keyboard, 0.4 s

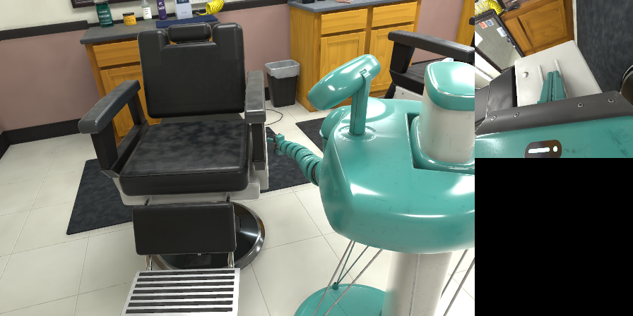R 97 957 1841, -55 10 83, -1 99 -13, 0. Camera 1450, -4 50 87, 100 9 0

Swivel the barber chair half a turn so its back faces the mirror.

> a10 r1 w5 k1 l1 z5
